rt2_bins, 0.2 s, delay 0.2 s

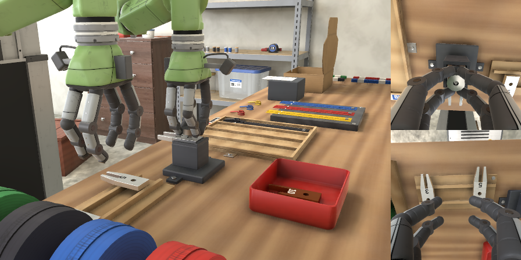R 410 -167 111, 0 0 -100, 0 100 0, 42, tips 19 -29 147, 18 29 147, -18 29 147, -18 -29 147. L 439 34 89, 0 0 -100, 3 -100 0, 2, tips 18 9 146, 18 -9 147, -18 -8 146, -18 9 147. Base. Camera 779 -559 289, -46 84 -29, 88 48 -1

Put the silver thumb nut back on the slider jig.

0 128 128 128 128 128 128 169 128 128 128 128 128 128 128 128 128 128 128 128 127 128 128 128 128 51 236 128 133 128 128 122 128 128 122 128 128 134 128 128 128 128
